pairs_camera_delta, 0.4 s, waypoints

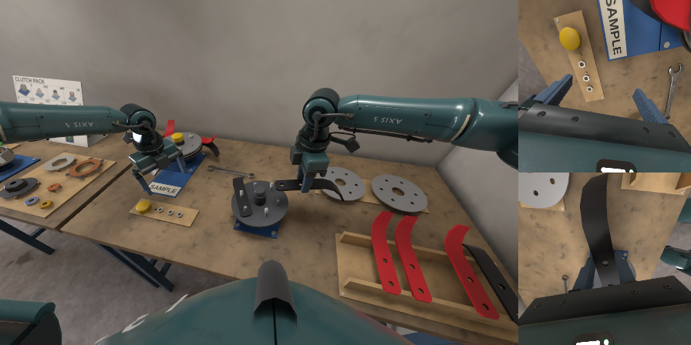R 120 27 492, -1 73 68, 8 68 -73, 36. L -294 23 575, -1 73 69, 62 -53 57, 110. Base. Camera 527, 0 -73 -69

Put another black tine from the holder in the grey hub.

R: position x=-69 y=-27 z=+35 rotation rx=+0.5 ry=+12.1 rz=+11.4 grip=-36 | L: position x=+0 y=+0 z=+0
